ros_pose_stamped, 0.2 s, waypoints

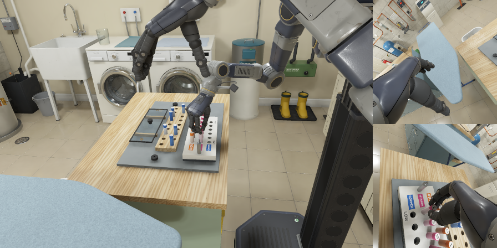R 415 -27 103, 0 0 -100, 62 79 0, 8, tips 15 35 124, 24 58 125, 6 59 125, -10 42 56, -22 42 51. L 420 362 471, 0 0 -100, -100 0 0, 96, tips 15 12 123, 21 -106 124, 4 -106 125, -13 -107 122, -28 -104 102. Base. Camera 321 816 627, 15 -85 -50, -99 -15 -5
right_pose: {position: {x: 0.4151, y: -0.0272, z: 0.1035}, orientation: {x: -0.325, y: -0.946, z: -0.001, w: 0.000}}
right_gripper: {position: 0.0079}
right_thumb: {thumb_x: 0.0150, thumb_y: 0.0352, thumb_z: 0.1242}
right_index: {index_x: 0.0239, index_y: 0.0575, index_z: 0.1252}
right_middle: {middle_x: 0.0065, middle_y: 0.0586, middle_z: 0.1250}
right_ring: {ring_x: -0.0100, ring_y: 0.0420, ring_z: 0.0561}
right_little: {little_x: -0.0218, little_y: 0.0416, little_z: 0.0511}
left_pose: {position: {x: 0.4200, y: 0.3621, z: 0.4711}, orientation: {x: 0.707, y: -0.707, z: 0.000, w: 0.002}}
left_gripper: {position: 0.0960}
left_thumb: {thumb_x: 0.0151, thumb_y: 0.0120, thumb_z: 0.1231}
left_index: {index_x: 0.0211, index_y: -0.1057, index_z: 0.1242}
left_middle: {middle_x: 0.0040, middle_y: -0.1062, middle_z: 0.1253}
left_ring: {ring_x: -0.0125, ring_y: -0.1069, ring_z: 0.1215}
left_little: {little_x: -0.0281, little_y: -0.1044, little_z: 0.1022}
base: {forward: 0.0000, left: 0.0000, turn_left: 0.000}

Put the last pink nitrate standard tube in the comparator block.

right_pose: {position: {x: 0.4149, y: -0.0273, z: 0.1003}, orientation: {x: -0.326, y: -0.946, z: 0.000, w: 0.000}}
right_gripper: {position: 0.0000}
right_thumb: {thumb_x: 0.0160, thumb_y: 0.0469, thumb_z: 0.1203}
right_index: {index_x: 0.0226, index_y: 0.0518, index_z: 0.1233}
right_middle: {middle_x: 0.0061, middle_y: 0.0527, middle_z: 0.1223}
right_ring: {ring_x: -0.0102, ring_y: 0.0423, ring_z: 0.0559}
right_little: {little_x: -0.0214, little_y: 0.0416, little_z: 0.0511}
left_pose: {position: {x: 0.4200, y: 0.3623, z: 0.4711}, orientation: {x: 0.707, y: -0.707, z: 0.000, w: 0.001}}
base: {forward: 0.0001, left: 0.0000, turn_left: 0.000}
